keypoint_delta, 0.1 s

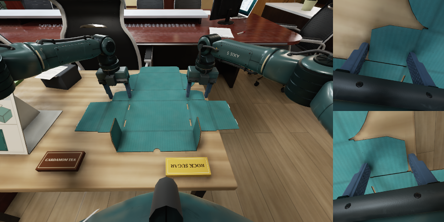R 133 382 502, -5 100 0, 100 5 2, 70. L -201 383 496, 5 100 0, 100 -5 2, 71. Base. Head 0 44. Camera 397, 0 69 72, 100 0 0

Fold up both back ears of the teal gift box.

R497497500502499500493500500 L502497501498499500507501500 B500500500 E501500
